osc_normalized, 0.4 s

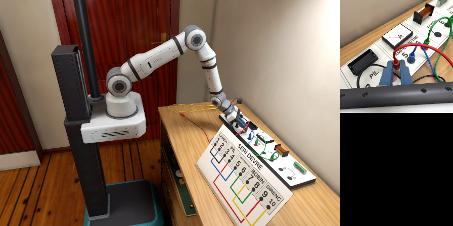R 723 -82 76, 65 -41 -64, -53 -85 0, 12. Base. Camera 85 -1037 817, 18 83 -53, 98 -20 2

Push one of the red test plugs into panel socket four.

[-0.043, 0.104, 0.023, 0.000, 0.000, 0.000, 0.99, 0.000, 0.000, 0.000]
